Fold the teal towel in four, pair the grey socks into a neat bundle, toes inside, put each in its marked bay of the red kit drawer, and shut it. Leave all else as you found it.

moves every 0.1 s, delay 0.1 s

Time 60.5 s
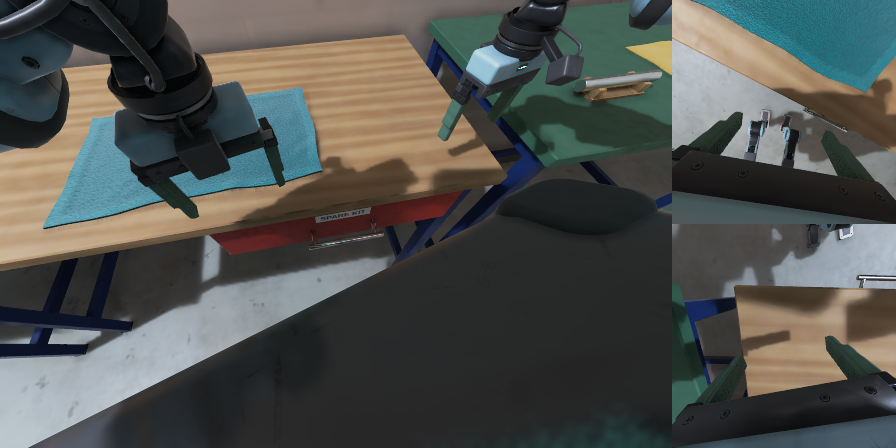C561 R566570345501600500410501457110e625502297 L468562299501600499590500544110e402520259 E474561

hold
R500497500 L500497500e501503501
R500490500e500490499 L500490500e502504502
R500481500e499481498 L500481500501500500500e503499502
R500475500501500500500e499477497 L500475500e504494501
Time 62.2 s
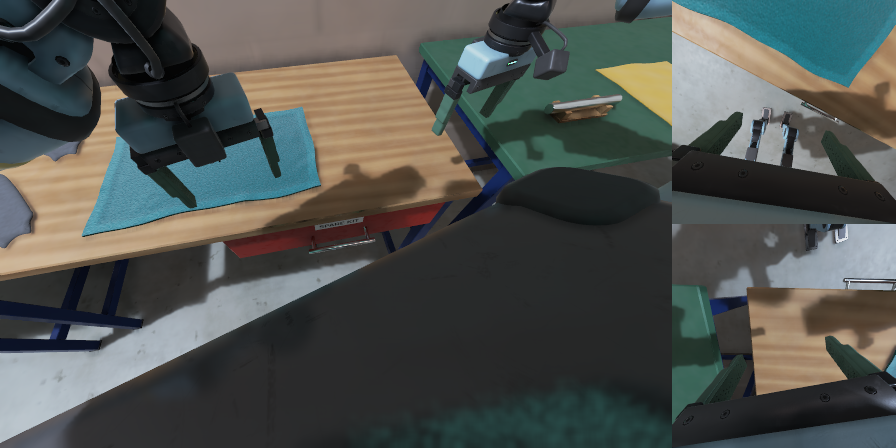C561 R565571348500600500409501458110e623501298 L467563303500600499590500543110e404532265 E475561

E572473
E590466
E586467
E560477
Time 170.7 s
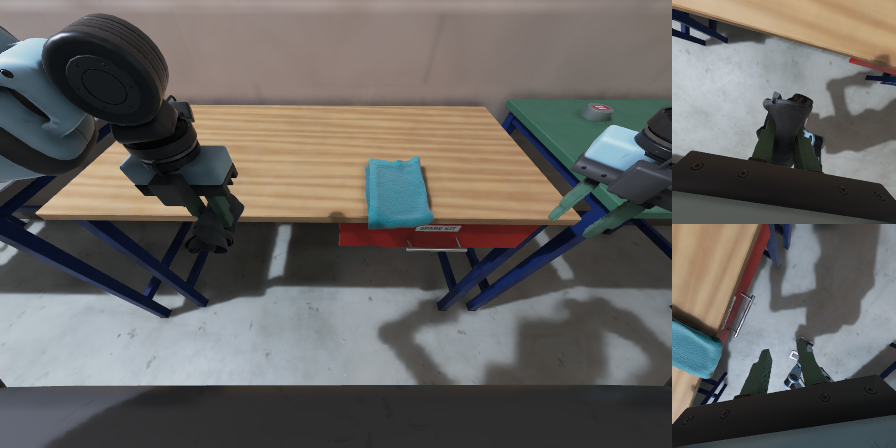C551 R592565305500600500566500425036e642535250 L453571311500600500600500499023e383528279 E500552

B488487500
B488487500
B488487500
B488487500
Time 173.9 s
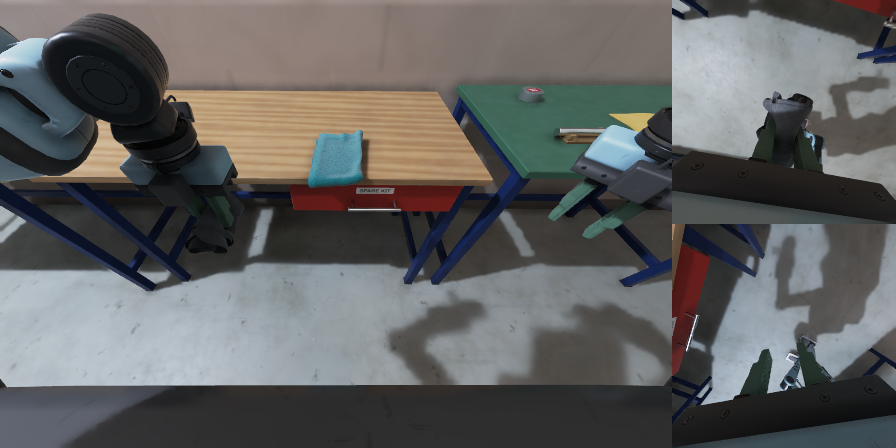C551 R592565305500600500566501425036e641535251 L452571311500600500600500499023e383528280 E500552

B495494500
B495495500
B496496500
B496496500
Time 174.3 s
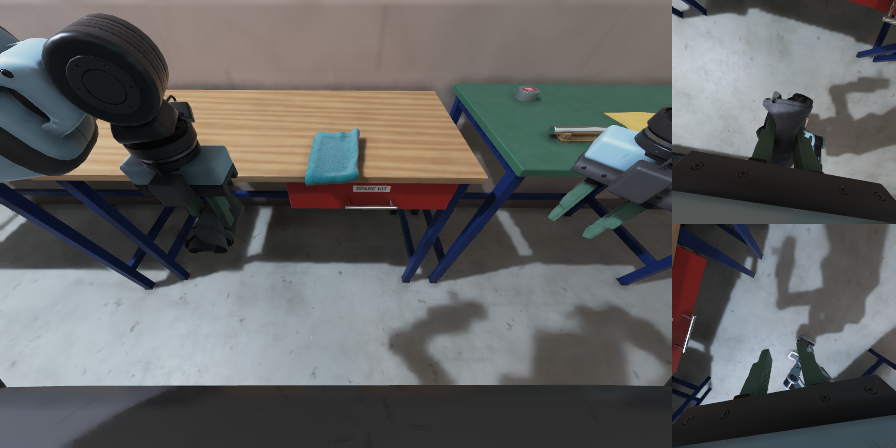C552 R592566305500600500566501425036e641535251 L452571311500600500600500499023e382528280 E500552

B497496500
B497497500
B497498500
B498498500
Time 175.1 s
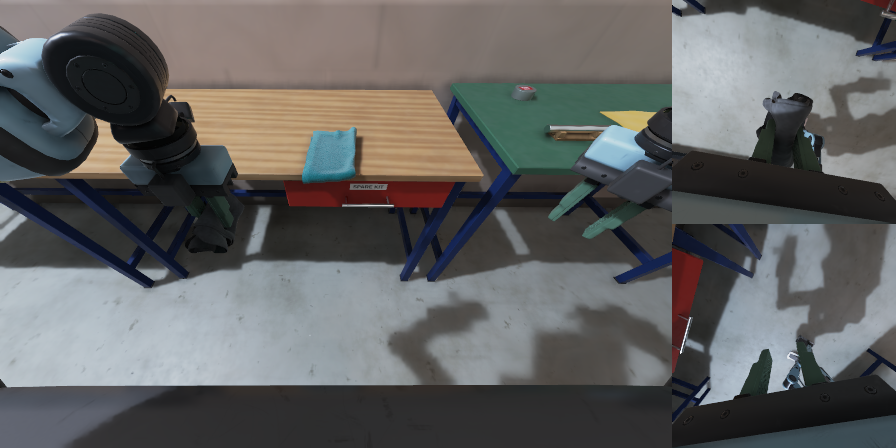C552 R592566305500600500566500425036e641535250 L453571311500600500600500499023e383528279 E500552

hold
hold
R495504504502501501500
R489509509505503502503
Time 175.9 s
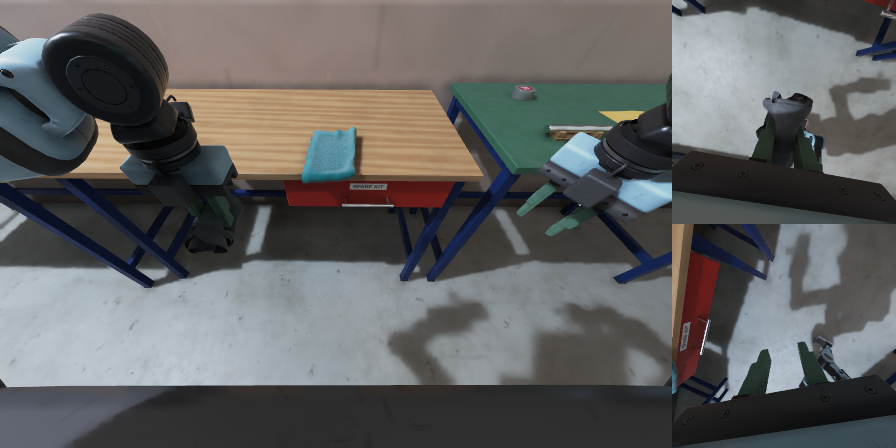C552 R582573314495599515558515420039e639538255 L453571311500600500600500499023e383528280 E500552

R465527530515510506500
R465527530516510506500
R465526530516510506500e488515519
R466526530516510506506e485515521
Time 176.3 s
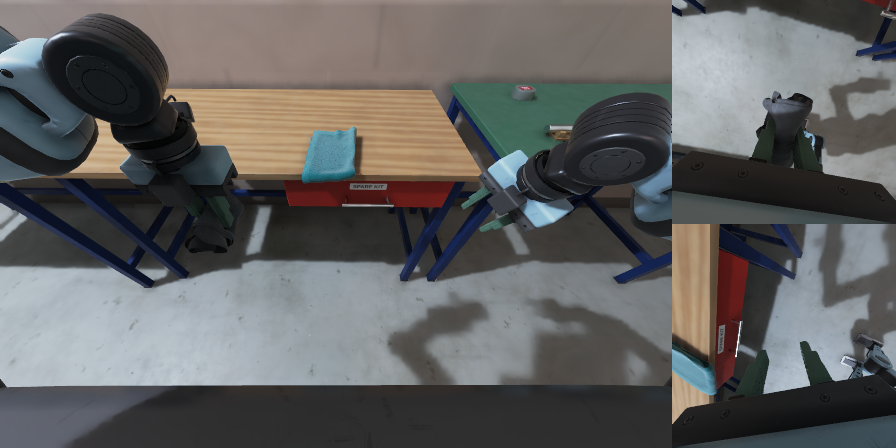C552 R566587328491591541542541419045e634545263 L453571311500600500600500499023e383528280 E500552

R466526530515510506500e482521522
R465526530515510507500e479526522
R466526531516511507500e474528523
R467526531516511506505
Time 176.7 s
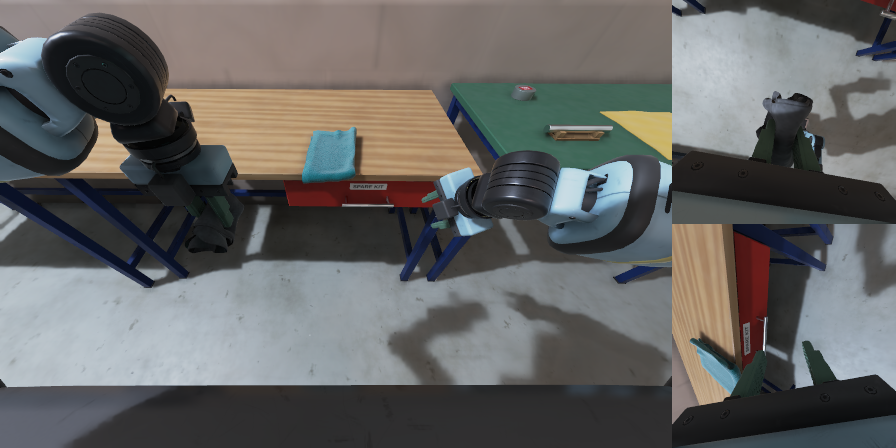C552 R553596340490580559528559424051e625555273 L453571311500600500600500499023e383528280 E500552

R466525530516510506500
R466525530516510506500
R468525529516510506500
R469525529515510505505
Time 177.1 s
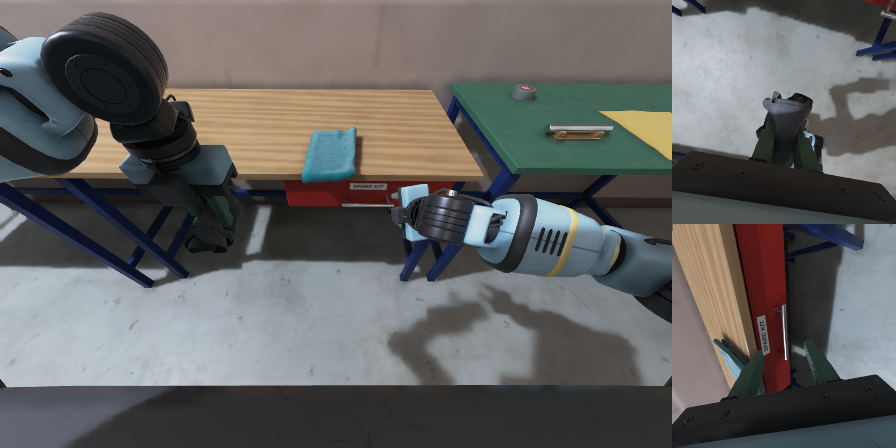C552 R538607353494564577511577437056e610569281 L453571311500600500600500499023e383528280 E500552

R475524527512509504500
R482523526509507503500
R491521525506504502500e477511505
R497520524
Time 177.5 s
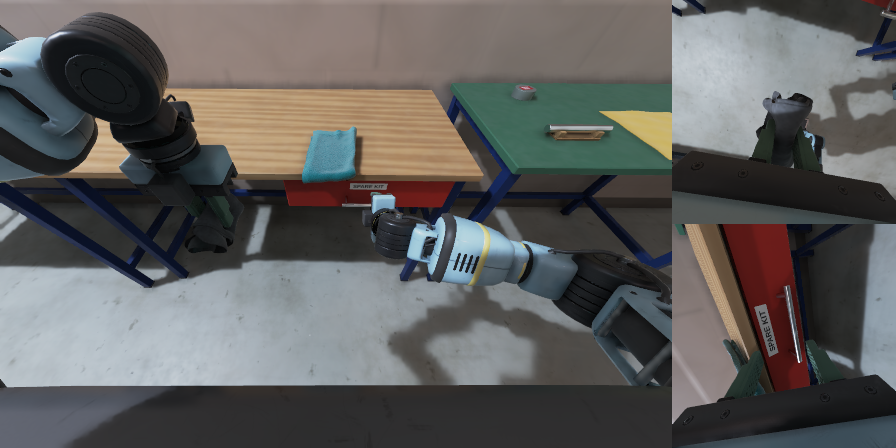C552 R529618364500551586500586449061e596578284 L453571311500600500600500499023e383528280 E500552

R501519523
R500521522
R500520523
R500520522
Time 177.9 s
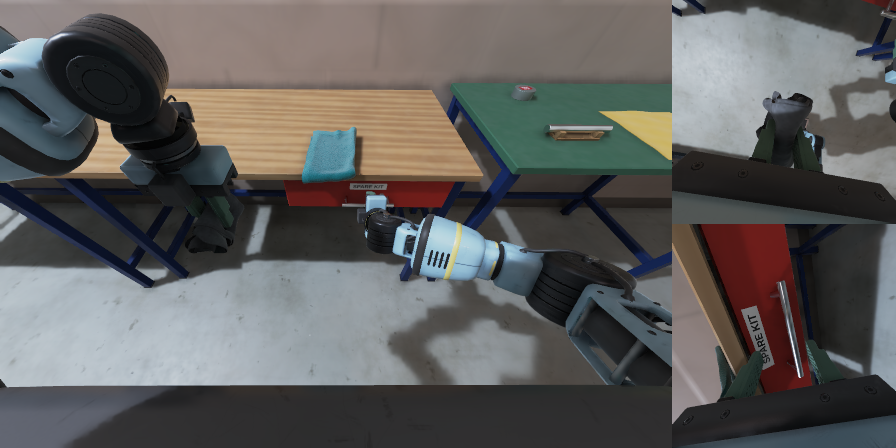C552 R528627374501550587500587450061e589581286 L453571311500600500600500499023e383528280 E500552

R501519521
R500517519
R500512514
R500508509
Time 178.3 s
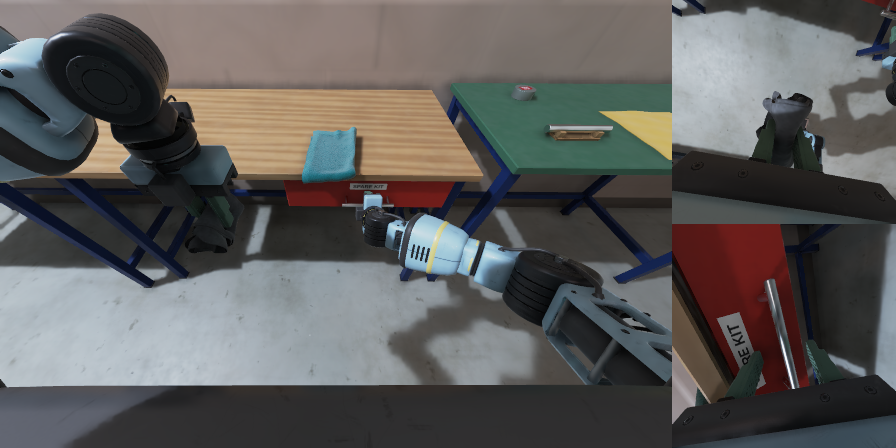C552 R528634383501550587500587450061e582583287 L453571311500600500600500499023e383528280 E500552

R500504504
hold
hold
hold
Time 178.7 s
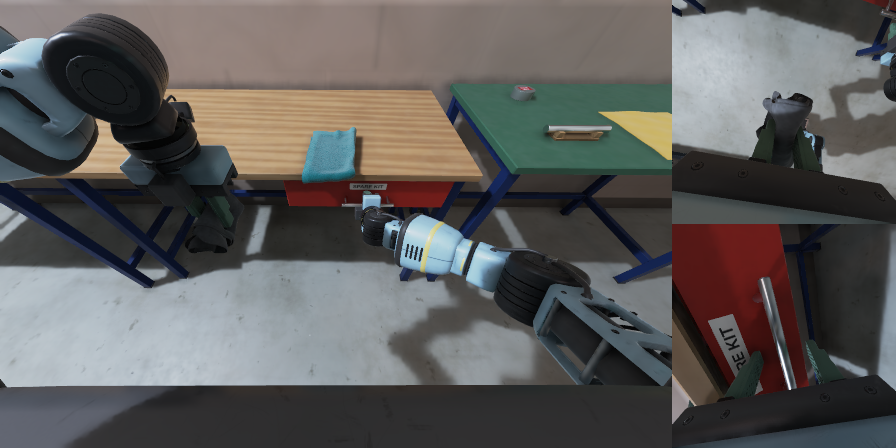C551 R528635384501549587500587451061e581583287 L453571311500600500600500499023e383528280 E500552

R501503503498499500460
R500503503498499500460
R500502502499500500460
R500500500499500500462
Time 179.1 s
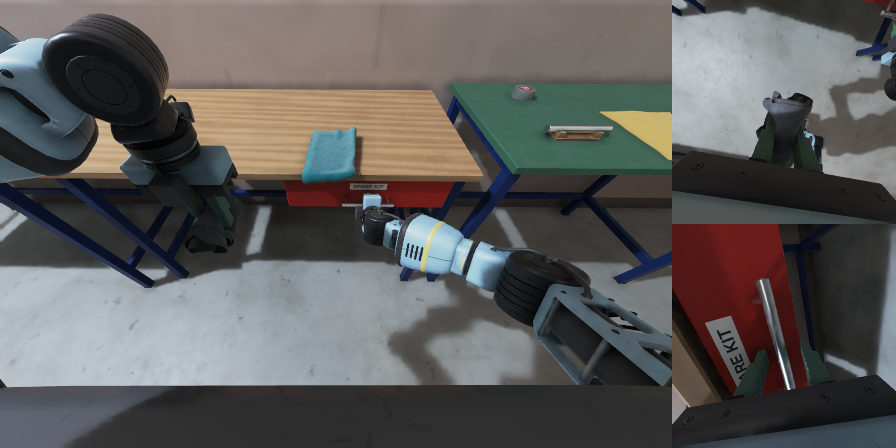C552 R528636384500549587500587451031e581583287 L453571311500600500600500499023e383528280 E500552

hold
R500499500
R500499499
R500499494
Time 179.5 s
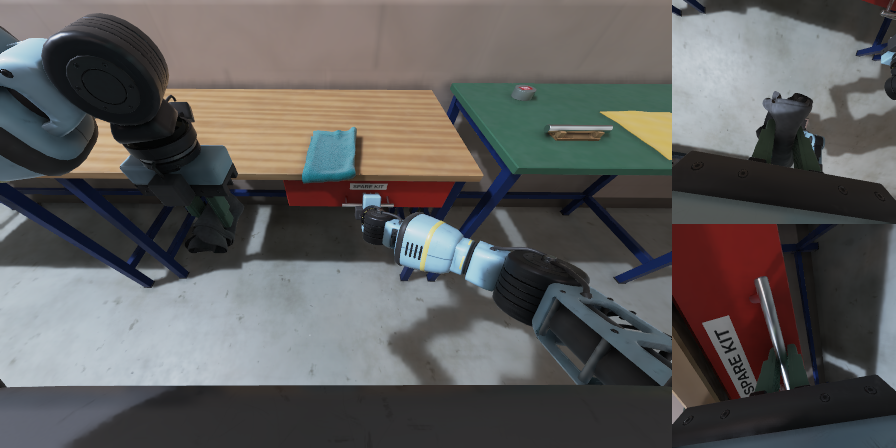C552 R528636384500550587500587450012e581583287 L453571311500600500600500499023e383528280 E500552

R500499485
R500499471e519503492
R500499458e525505489
R501499452e526507486
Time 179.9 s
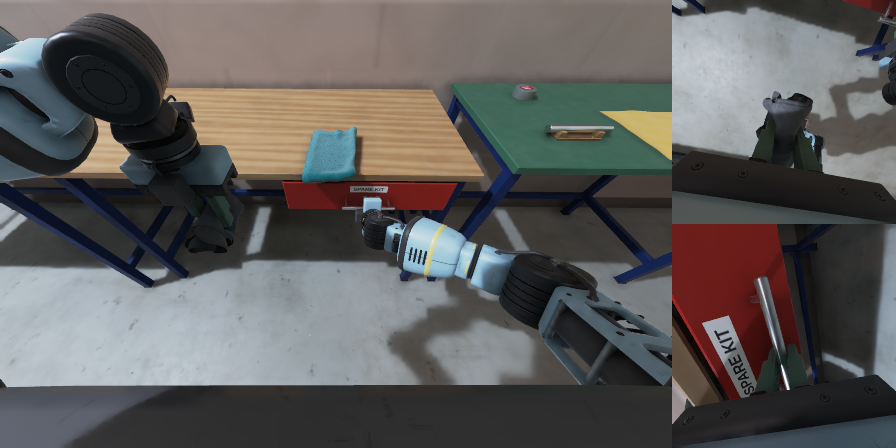C552 R528636376501550587499587450012e588584283 L453571311500600500600500499023e383528279 E500552

R501499452e523508485
R501499452e521508484
R502499451e519508484
R502499451e517507484
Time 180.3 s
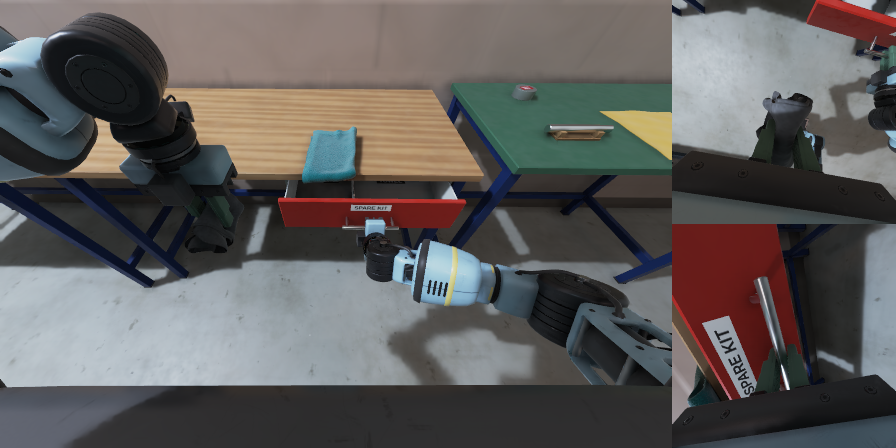C552 R528636353500550587499587450012e596588277 L453571311500600500600500499023e383528279 E500552

R502499451e515508484
R503499452e513508484
R503499451e512508484
R503499451e511509483
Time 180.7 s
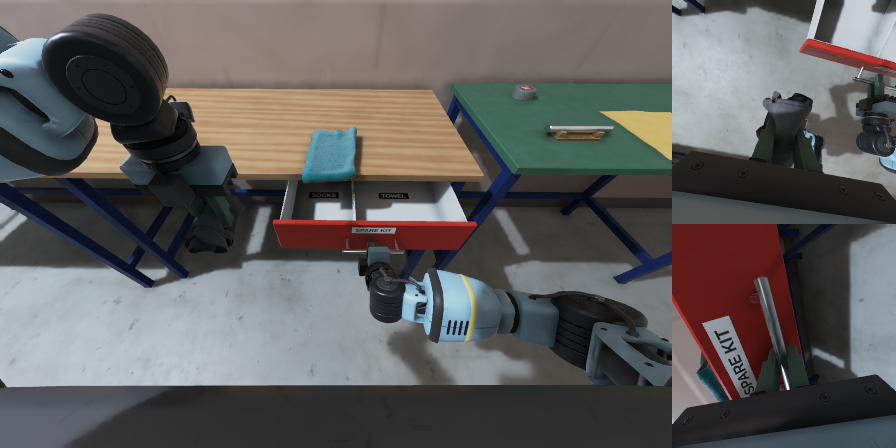C552 R528636335500550587499587450012e601592270 L453571311500600500600500499023e383528279 E500552

R504499451e509509483
R504499451e508509483
R505499452e506510483
R505499453e505510483
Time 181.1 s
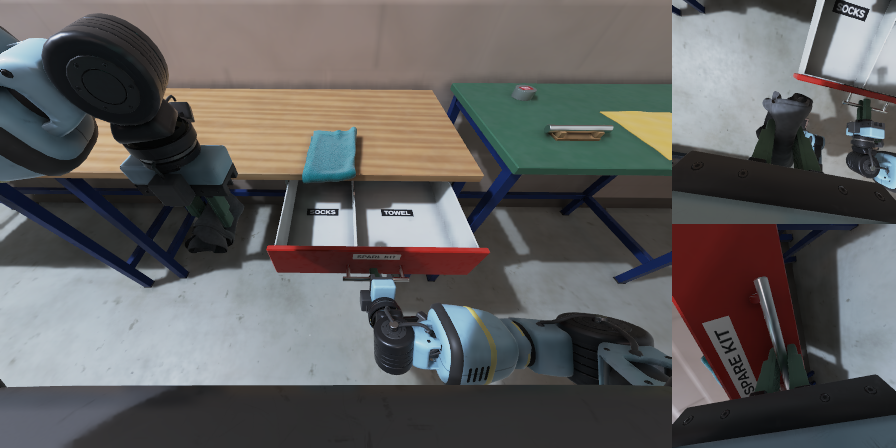C552 R527636314500550587499587450012e604597263 L453571311500600500600500499023e383528279 E500552

R505499457e504509483
R506499468e503506487
R506499479
R506499491
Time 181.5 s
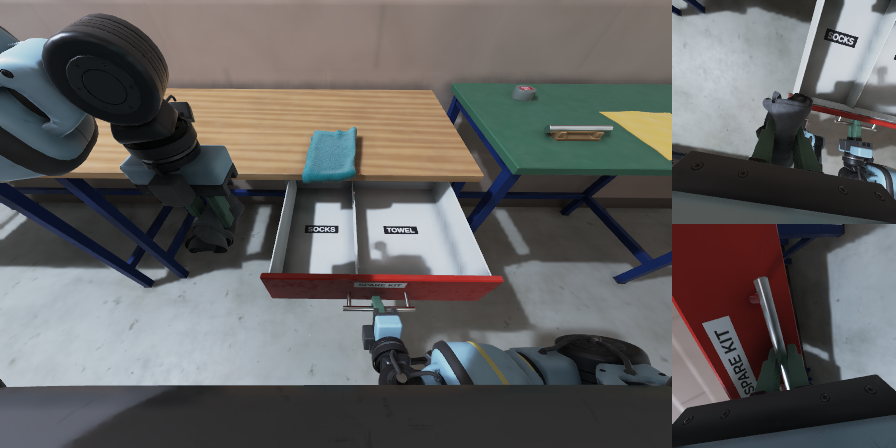C552 R527636298500550587499587450012e604601258 L453571311500600500600500499023e383528280 E500552

R506499497
hold
hold
R506499499500501499528 L506502504
L513505510
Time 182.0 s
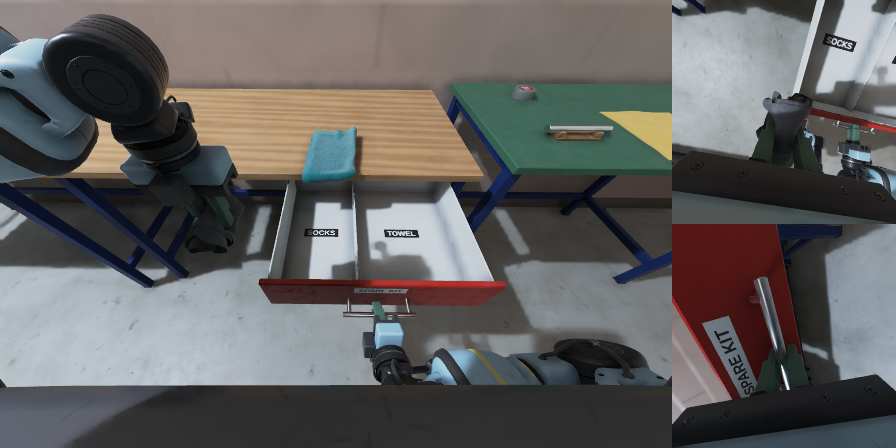C552 R528636297501550587500587450019e604601258 L453571312500600500600500499023e384528280 E500552

R503500498498499500500 L523511518
R500500498495499500500 L530516526
R499499497490500500500 L535519531
R500499496486500500500 L537518533
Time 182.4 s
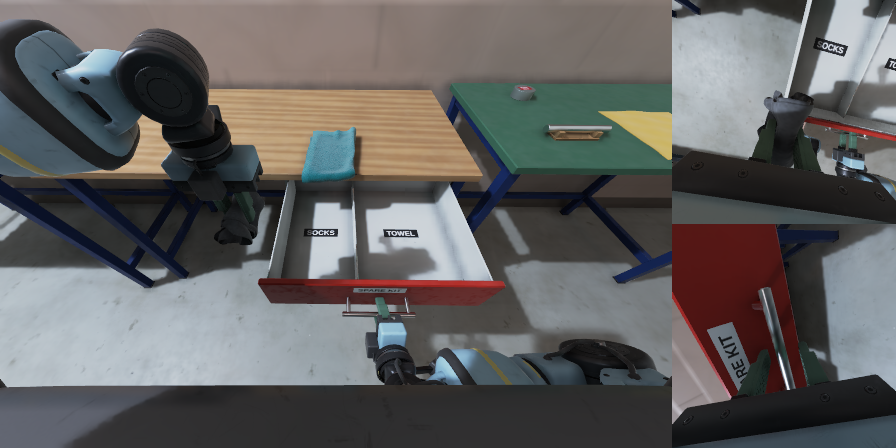C552 R528636296500557582500582443040e605600258 L465578322500600499600500499023e396531290 E500552

R500498494484500500500 L538519533
R500497493483500500500 L538519533e542507519
R499495493482500500500 L538520533e545506517
R499492494482500500500 L537520532e545509514
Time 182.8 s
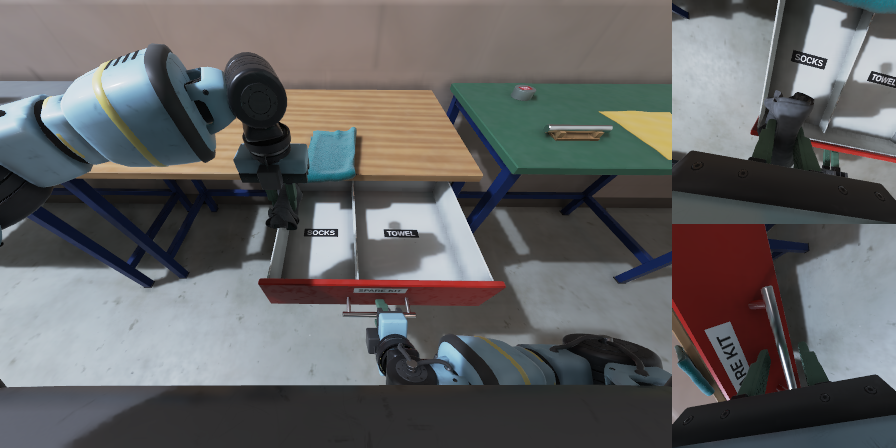C552 R528635294500573568499568427040e605598260 L479585334500600499600500499023e414534298 E500552

R497484494482500500500 L531526527e540512510
R496475494482499500500 L523533520
R495468495482499500500 L512541512
R495464495482500500500e484486528 L505550505500499500500
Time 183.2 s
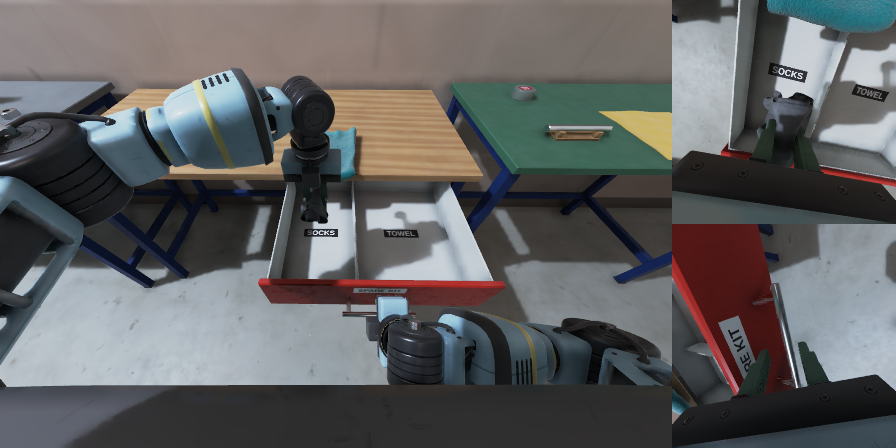C552 R527627291500589546500546411040e601596267 L491598344500600500600500499023e428542301 E500552

R496464498484500499500e487476534 L501553502
R499466504487500499508e494468533 L500552501
R506471516e507461527 L500551500
R514478528500500500509e520457518 L500547499
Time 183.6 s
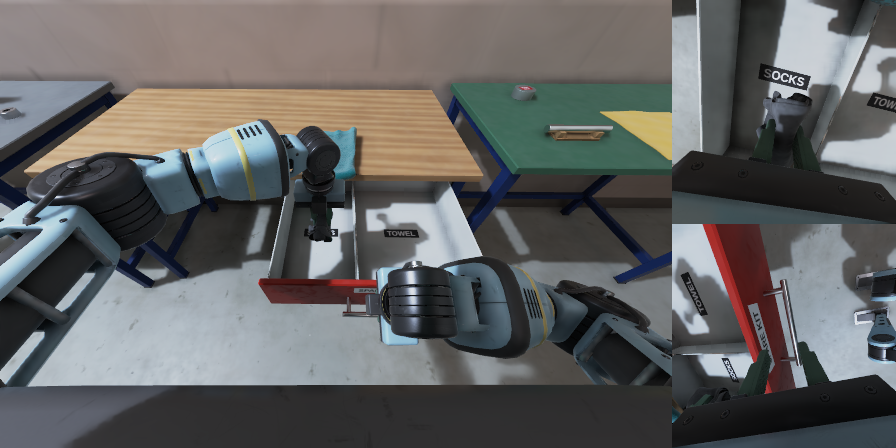C552 R526611292500596526500526404048e599582280 L492620345499600500600501500023e431553300 E500552

R520483538505500500500e529454511 L500539500
R523485544508500500507e530454505 L500531500
R523486546510500500500e527465498 L501524500
R523485547511500500508 L500520500
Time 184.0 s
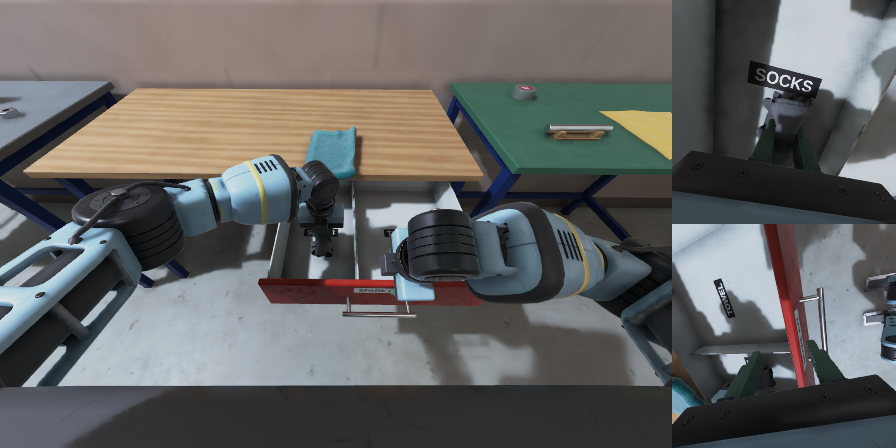C552 R535603309500594534500534406063e611564283 L492636345499600500600501500023e434561299 E500552

R523485546511500500500 L499514501
R523485546511500500507 L500510500500500499540
R522485544510500500500 L501505500500500499540
R520487540509500500500 L500503500500500500540
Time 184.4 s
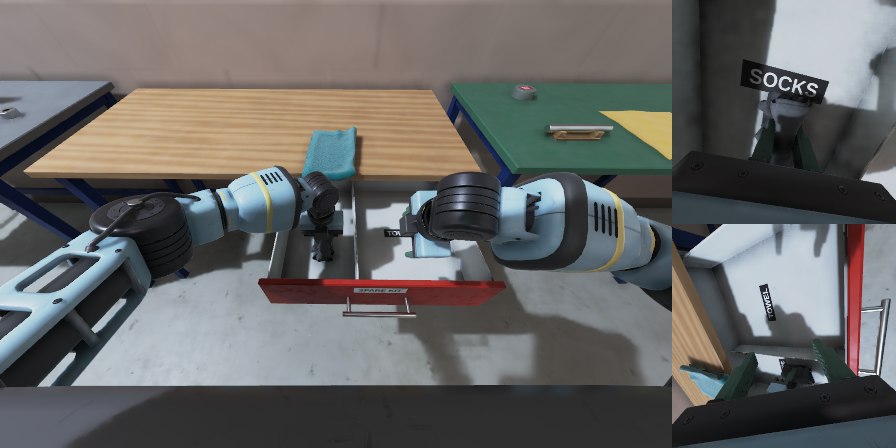C551 R545597329500587549500549413078e618559279 L492642345500600500600500500041e435563298 E500552

R515490530507500500500 L500501500500500500532
R510494519505500500500 L500501499
R505497509
hold
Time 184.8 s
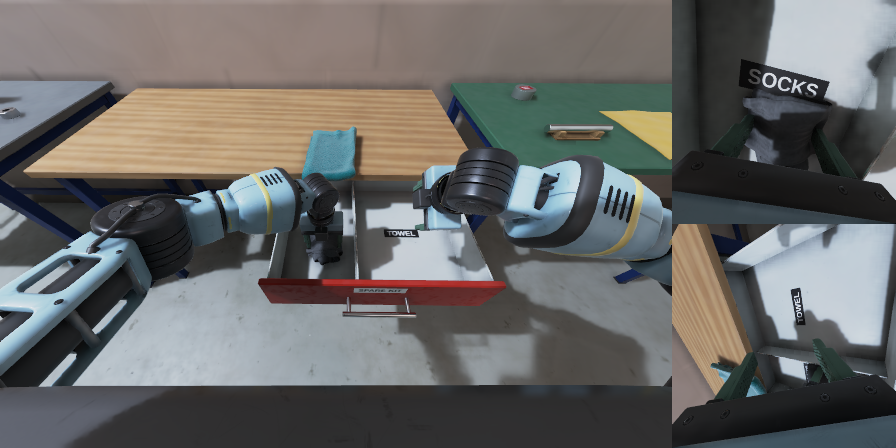C552 R551593341501583556500556417078e620558278 L492642345500600500600500500080e435563298 E500552

hold
hold
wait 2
L500495500
L500489500
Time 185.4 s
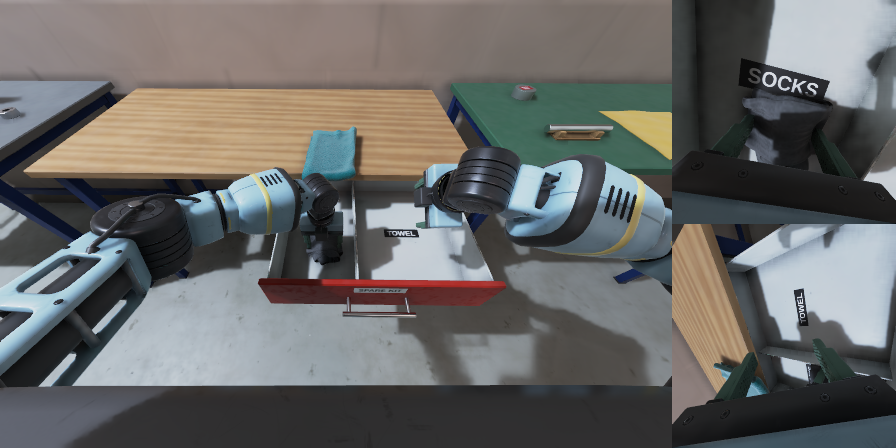C552 R551593341500583556500556417078e620558278 L492640345500600500600500500080e435563298 E500552

L500479500e496486504
L499469500
L499462500
L500458500
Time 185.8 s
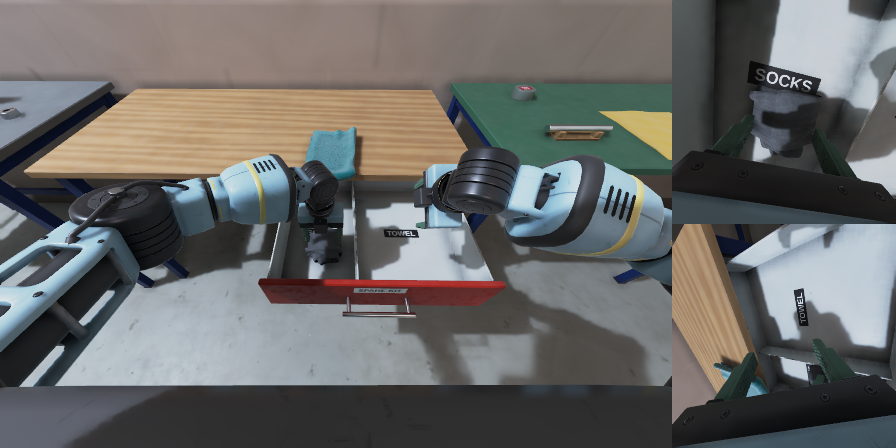C552 R551593341500583556500556417078e620558278 L492629345500600500600500500080e431556300 E500552

L499454500
R499500501 L497453499e491474503
R496500502501500500500 L489457498e486474502
R491501504503500500500 L479463496500500501500
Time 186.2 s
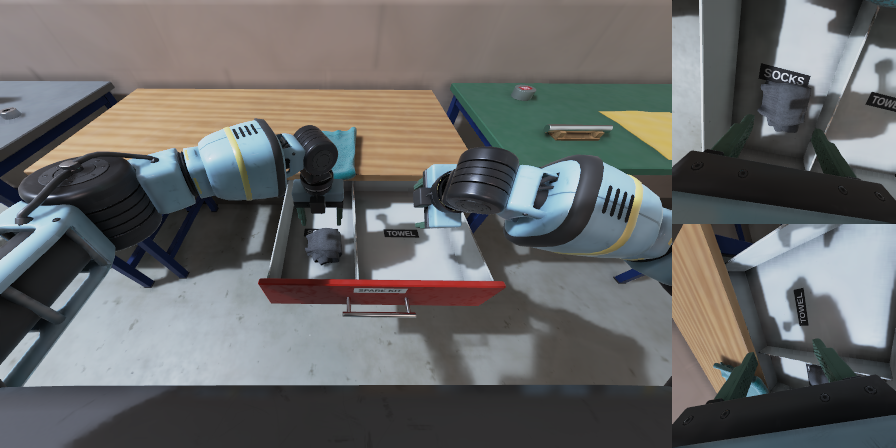C552 R550593341500582557500557418078e619558278 L488607344500600500600500500080e426546301 E500552

R481504508506501500500 L467471493
R471506513510501500500e478508515 L458476491
R464508515512501500500 L454479490
R461507517513501500500 L454479490
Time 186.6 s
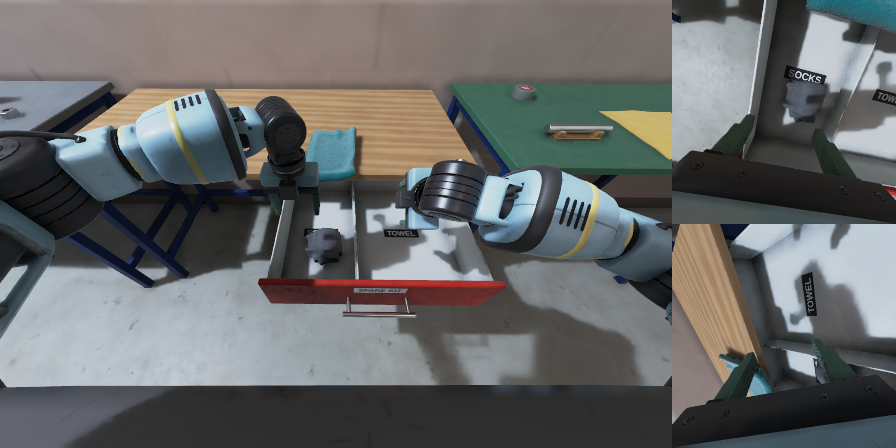C552 R539595346501574567499567426078e611562284 L473598341500600501600500500080e410540297 E500552

R460508517513501500500 L453480489e461488483
R460508516513501500500 L453480490e463488481
R460507516513501500500 L453479490e465490479
R460507517513501500500 L454479490e465491476
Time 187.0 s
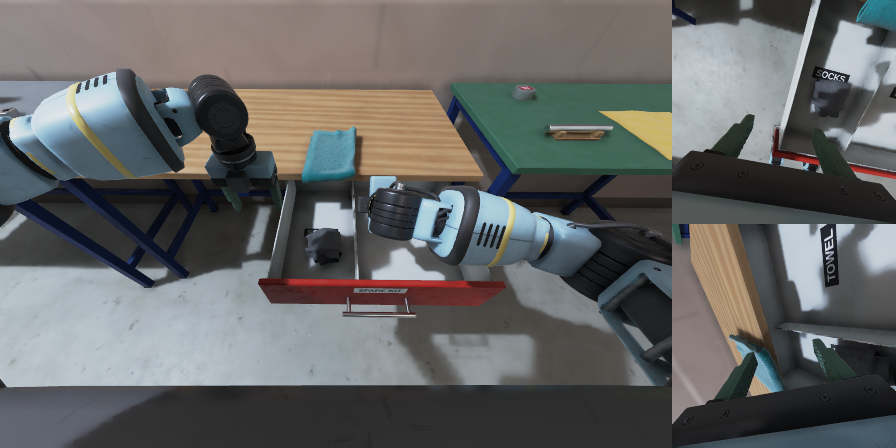C552 R522599353503560580498580440078e595568290 L453589336500600500600500500080e392536288 E500552

R459507517513501500500 L454480490e468491475
R460508516513501499500 L454481490
R461506515513501500500 L455479491
R465508513512501500500 L460483491
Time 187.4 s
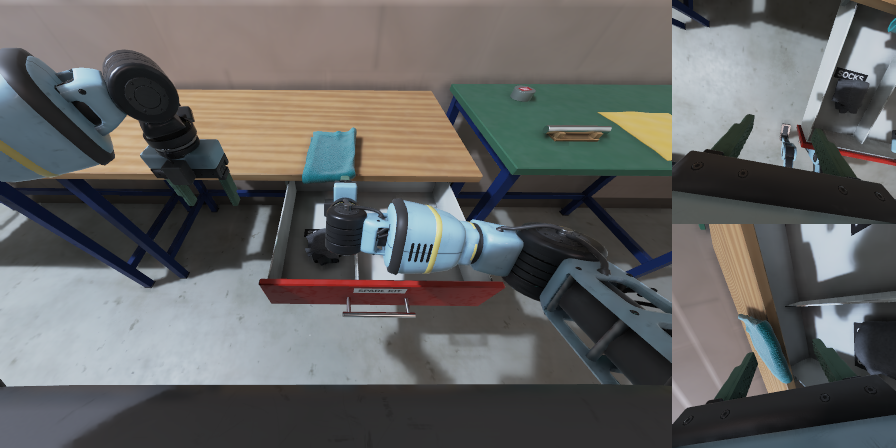C552 R502603362505541591498591459078e576574293 L431580332500600500600500500080e379533277 E500552

R475504510509501500500 L471487493
R484503506505500500500 L482492496
R493502503 L491496498500500501500
R499501501501500500500
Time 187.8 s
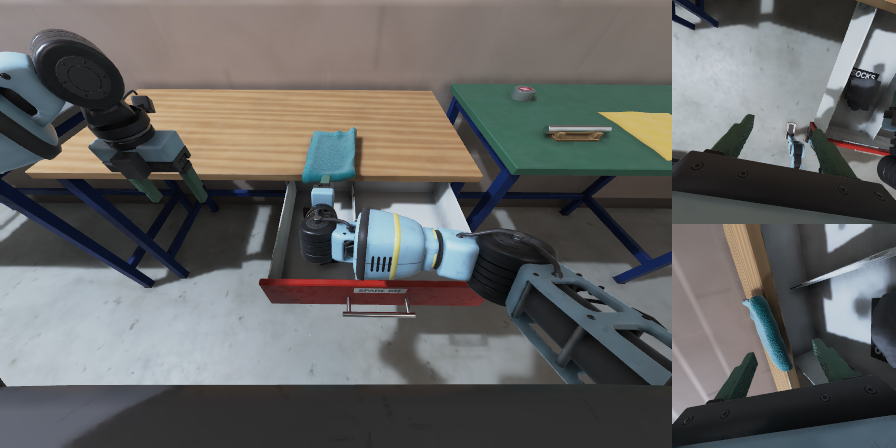C552 R496604364505535594498594465078e567576293 L424577330500600500600500500080e374532272 E500552

hold
R500500500
R500500501
R500500504
R500500508e499496504
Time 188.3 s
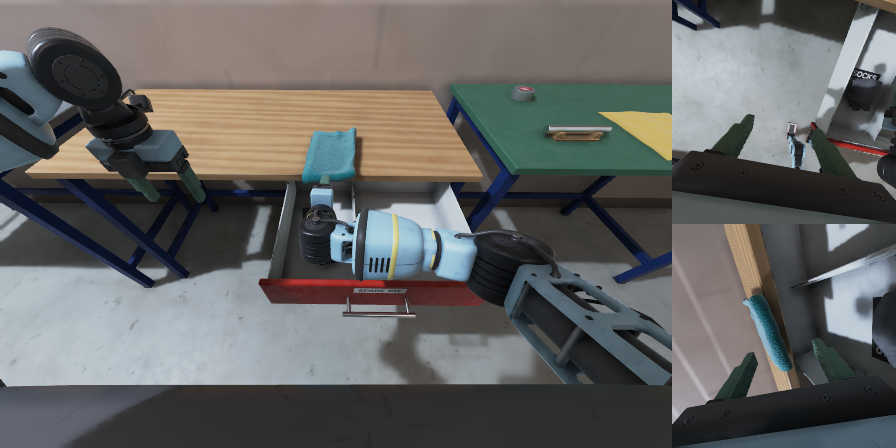C552 R496604364505534594498594466078e567576293 L424577330500600500600500500080e374532272 E500552

R501501515 Le500498500
R501501521
R501500525
R502502526
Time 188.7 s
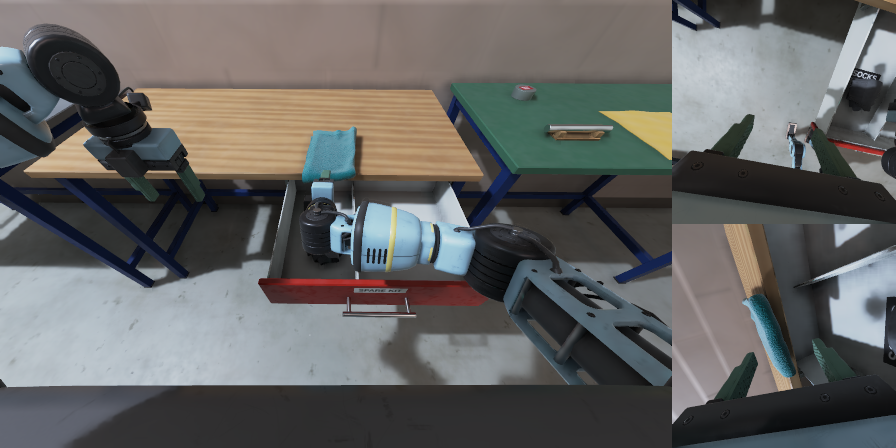C552 R497604371505534594498594466078e565573294 L424576330500600500600500500080e374531272 E500552

R501502526
R501501524
R501500517
R501500510
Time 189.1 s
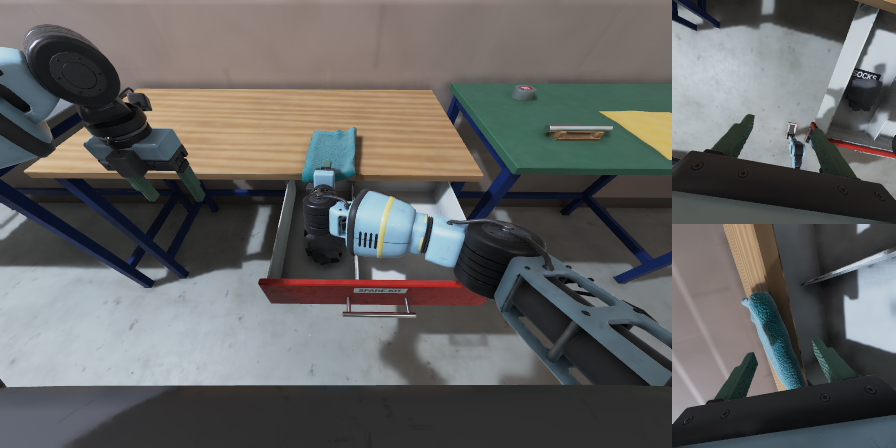C552 R497604383505534594498594466078e561572295 L424576330500600500600500500080e374531271 E500552

R500500505
hold
hold
R500500500500500500460
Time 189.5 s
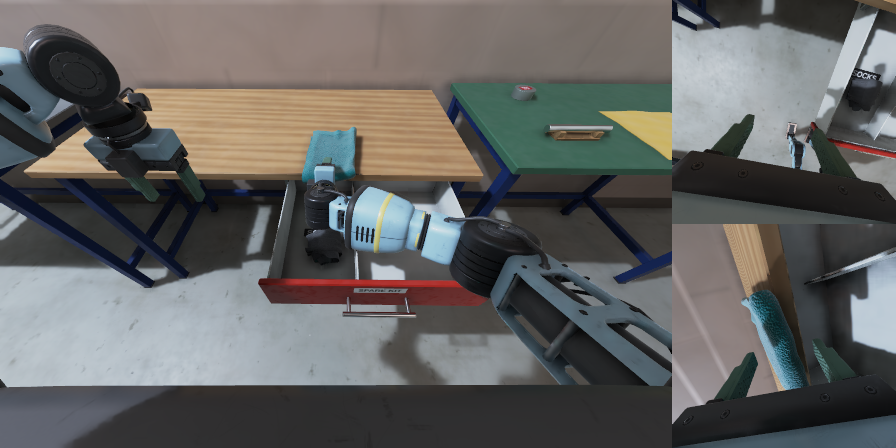C552 R497604384505534594498594466078e560572295 L424576330500600500600500500080e374531272 E500552

R500500500500500500460
R500500500500500500460
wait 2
R500500500500500500460
R500500500500500500460
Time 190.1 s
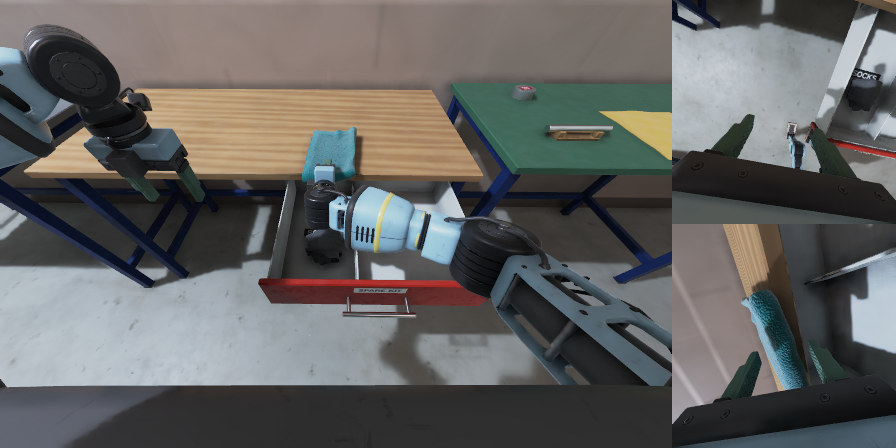C552 R497604384505534594498594466045e560572295 L424576330500600500600500500080e374531272 E500552

R500500500500500500460
R500500500500500500470
hold
hold
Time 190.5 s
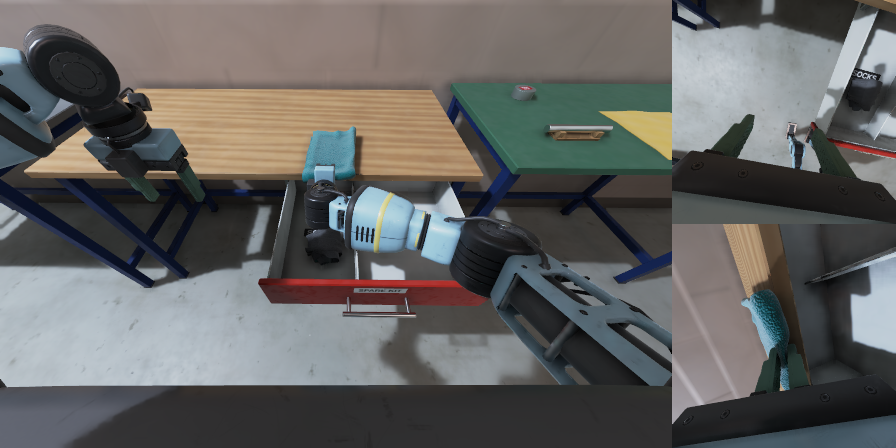C552 R497604384505534594498594466010e560572295 L424576330500600500600500500080e374531272 E500552

R500502499
R500501499
R500497500497500500500
R500490501494500500500
R501478503490500501500e503480508
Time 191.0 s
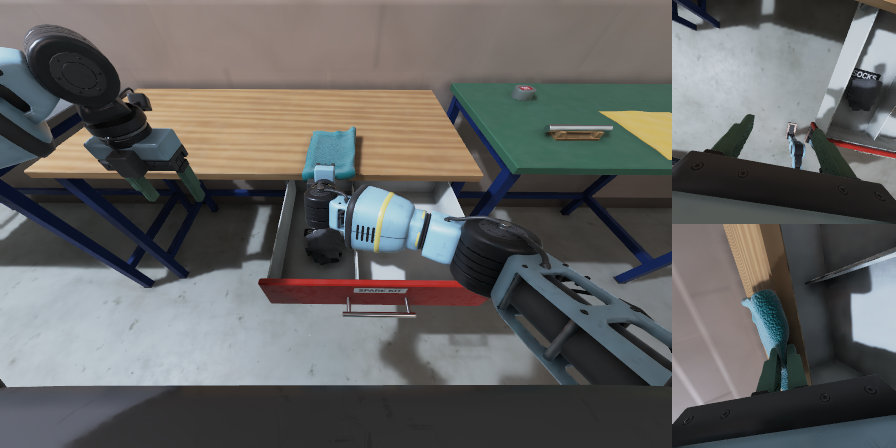C552 R497603384505537593498593463009e560570296 L424576330500600500600500500080e374531272 E500552

R501468504486500501500
R500461504484500501500
R499461503482500500500
R500459501482500500500
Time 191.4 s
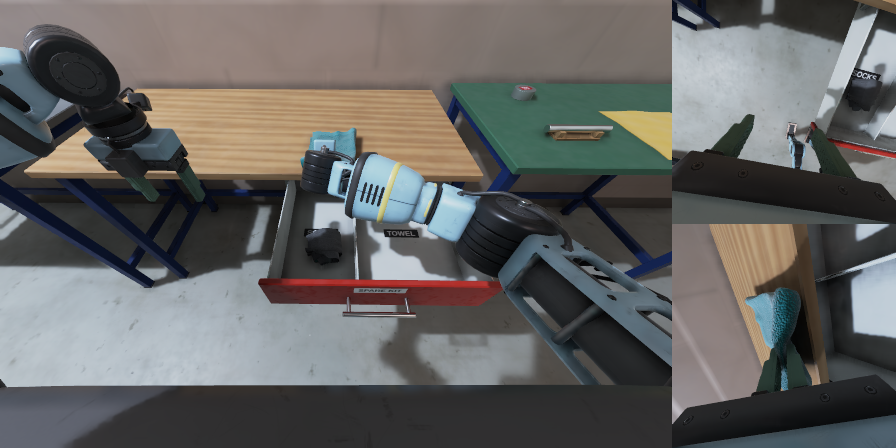C552 R497589386505555583497583445009e559557299 L424576330500600500600500500080e374531272 E500552

R500458497482500501500
R500458494481500501500
R501458491481500501500
R507463489483500501500
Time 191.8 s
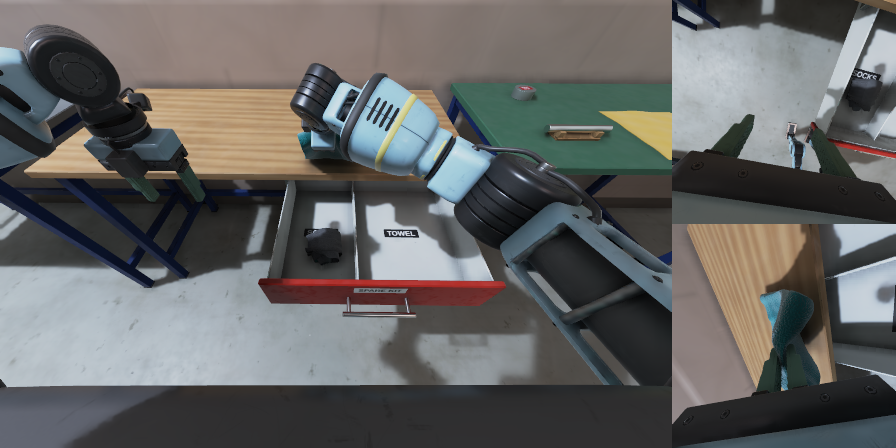C552 R498569384503578562496562422009e553543301 L424576330500600500600500500080e374531272 E500552

R517469488486500500500
R531478488489499500500
R543485489491499500500e536494502
R550490488492499500500e544498501
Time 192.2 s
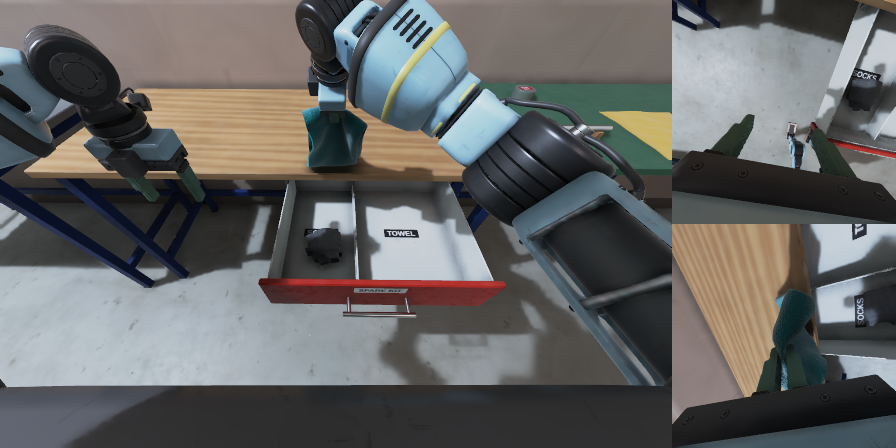C552 R507559379502587549496550413009e561536302 L424576330500600500600500500080e374531272 E500552

R552492487493499500500e545501499
R552492487493499500500e542501497
R551491488493499500500e539500494
R551492487493499500500e537499493
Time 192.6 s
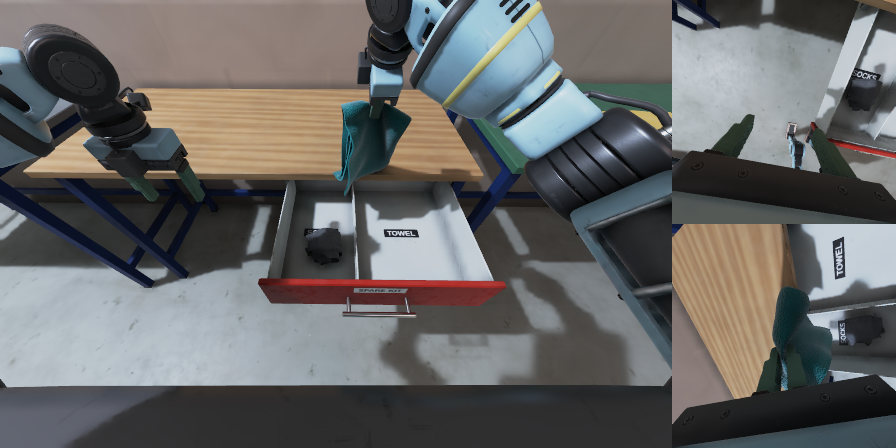C552 R529555373501591541498541409009e579536300 L424576330500600500600500500080e374531271 E500552

R551492487494499500500
R549492488494499499500
R545492489494499499500e531489489
R533493492495499500500e524489490
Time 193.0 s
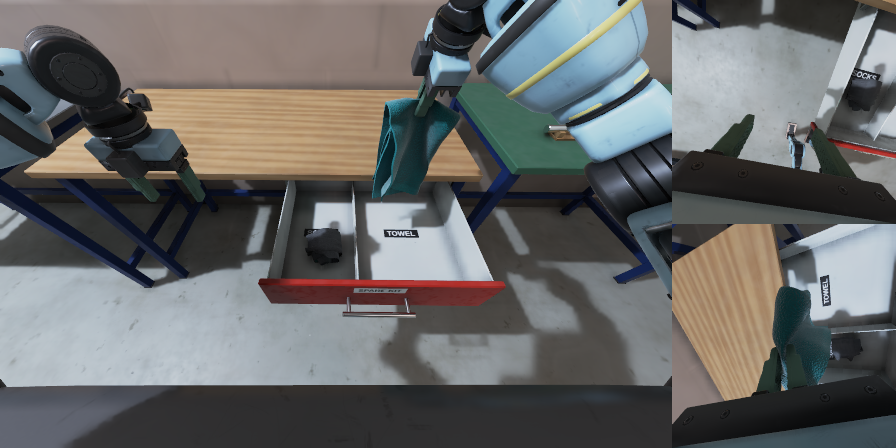C552 R550551368500594533499533406009e594535296 L424576330500600500600500500080e374531272 E500552

R521496495e514494494
R510499498498500500500
R503500499
hold
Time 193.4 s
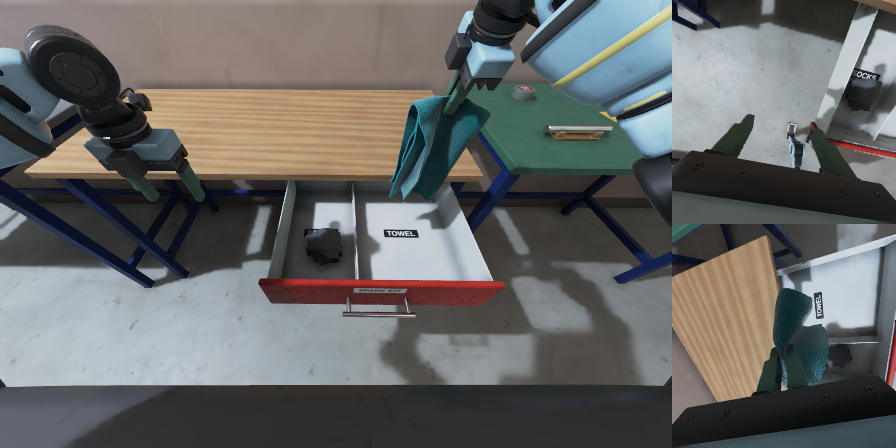C552 R559550366500595530500530405009e598534295 L424576330500600500600500500080e374531272 E500552

hold
hold
hold
hold
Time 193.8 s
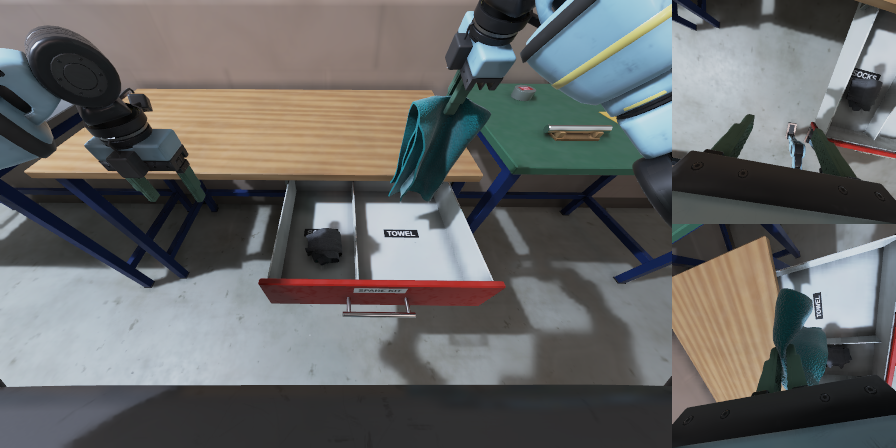C552 R558550366500595530500530405009e598534295 L424576330500600500600500500080e374531272 E500552

hold
hold
R500508500
R500518501
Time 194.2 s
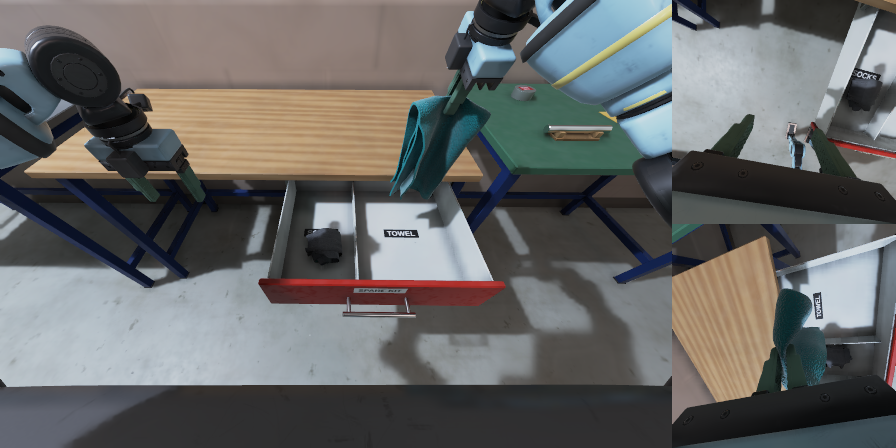C552 R558550366500595530500530405009e598534295 L424576330500600500600500500080e374531272 E500552

R501532504500500500500
R500543506502500500500
R500551509506500500500
R500552511509500500500
